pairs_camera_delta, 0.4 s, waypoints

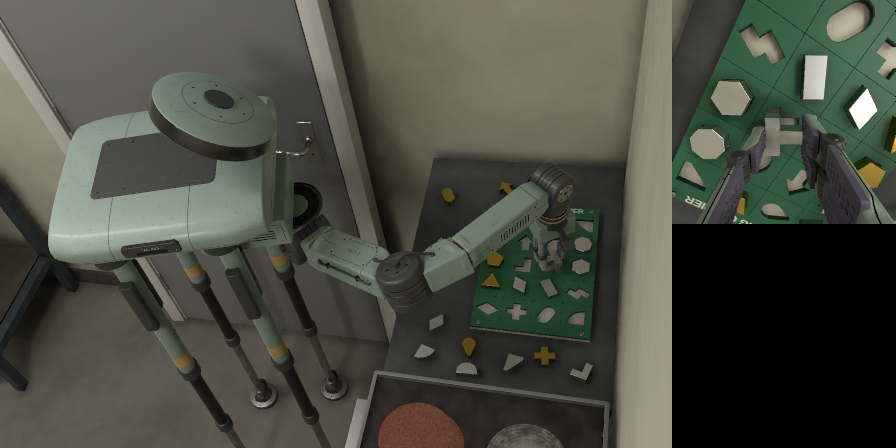R 483 70 1813, 19 62 77, -94 34 -4, 35. Base. Camera 1578, -19 -62 -76

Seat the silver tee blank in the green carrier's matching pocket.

position x=+3 y=+3 z=+3 rotation rx=+0.0 ry=+0.8 rz=+0.6 grip=-6 | base forward=+0 left=+0 turn_left=+0.0
